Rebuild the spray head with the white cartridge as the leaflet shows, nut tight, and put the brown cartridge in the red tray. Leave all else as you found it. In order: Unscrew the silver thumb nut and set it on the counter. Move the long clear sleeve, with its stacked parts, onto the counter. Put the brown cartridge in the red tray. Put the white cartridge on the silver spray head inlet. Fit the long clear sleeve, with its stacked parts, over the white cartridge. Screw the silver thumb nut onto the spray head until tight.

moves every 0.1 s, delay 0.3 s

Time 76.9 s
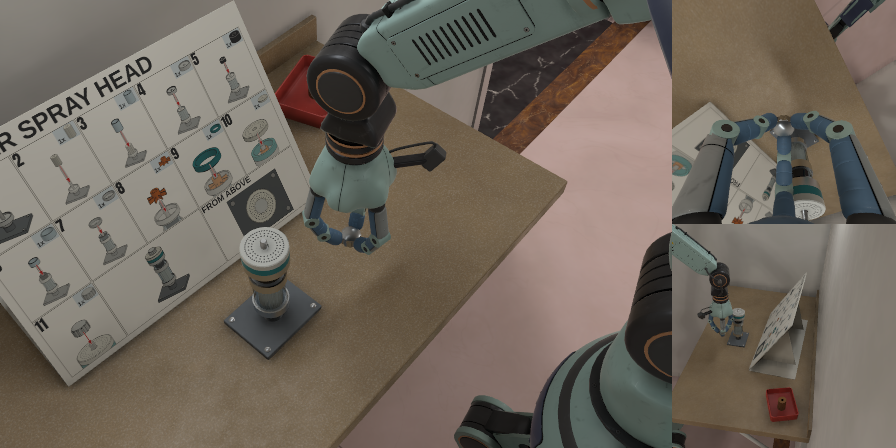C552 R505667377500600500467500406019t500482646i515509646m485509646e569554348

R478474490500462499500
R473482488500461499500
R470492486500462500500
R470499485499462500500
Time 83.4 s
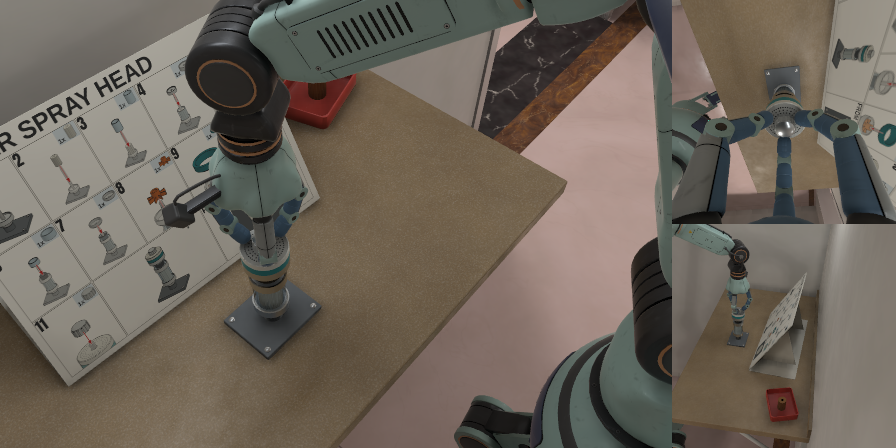C552 R480654365499600500468500595030t500477646i520511647m480512646e558557349

R500500500500441500500
R500500500500440500500
R500500500500441500500
R500500500500441500500
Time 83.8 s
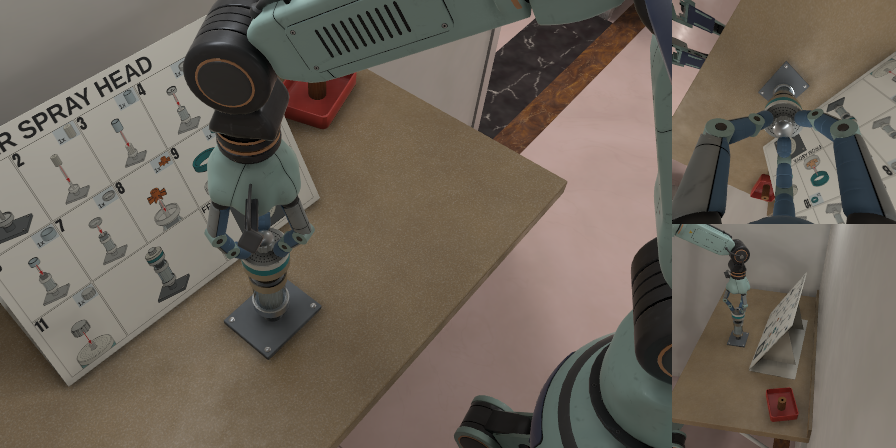C552 R480654365500600500406500535030t500477646i520511647m480512646e558557349

R500500500501442500500
R500500500501442500500
R500500500500441500500
R500500500500440500500
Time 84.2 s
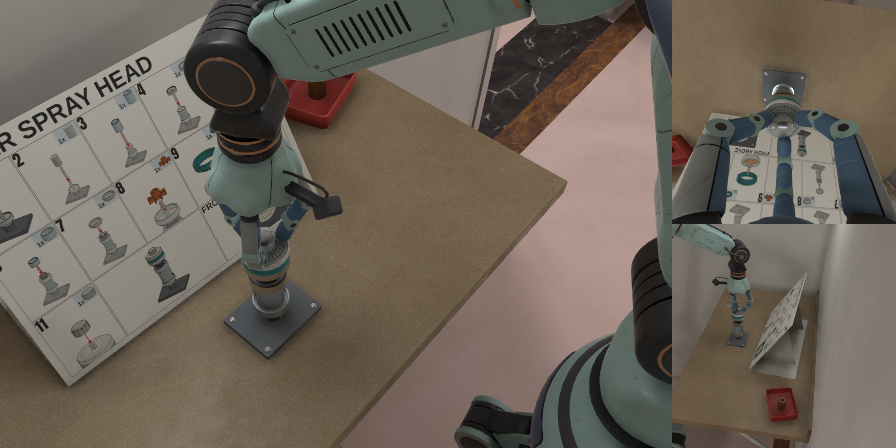C552 R480654365500600499414499448030t500477646i520511647m480512646e558557349

R500500500500442500500
R500500500500442500500
R500500500501441500500
R500500500501441500500
